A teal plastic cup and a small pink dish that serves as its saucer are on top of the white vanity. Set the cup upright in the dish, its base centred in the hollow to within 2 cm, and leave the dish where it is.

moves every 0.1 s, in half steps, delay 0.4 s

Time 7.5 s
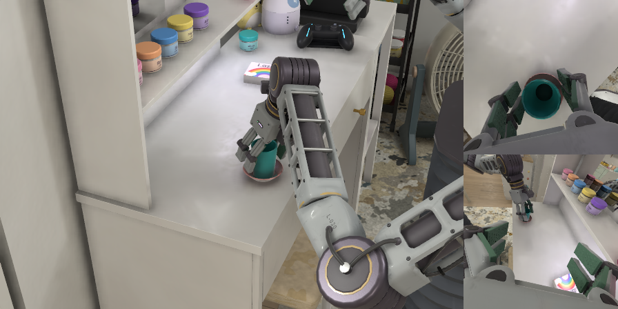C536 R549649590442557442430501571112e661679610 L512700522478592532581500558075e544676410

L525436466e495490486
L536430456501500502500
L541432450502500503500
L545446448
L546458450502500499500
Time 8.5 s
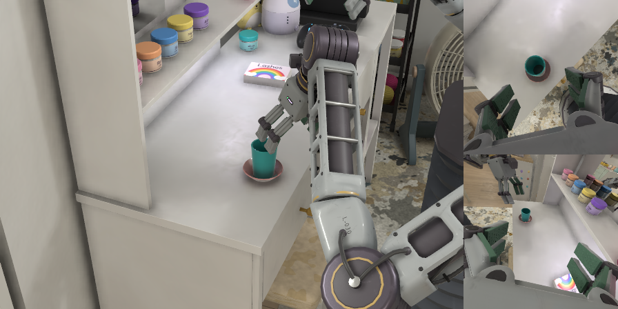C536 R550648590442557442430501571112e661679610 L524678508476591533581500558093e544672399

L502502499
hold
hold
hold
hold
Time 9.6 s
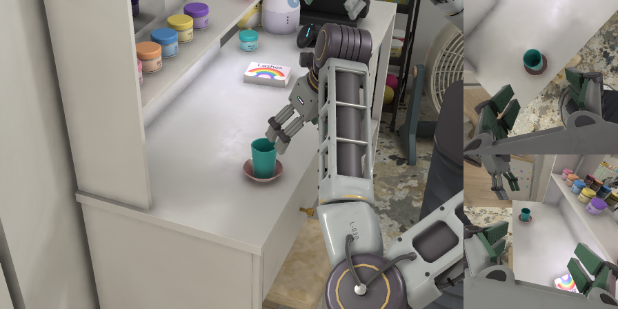C536 R550648589442557442430501571112e661679610 L528675504476591534581500558093e545671397

done
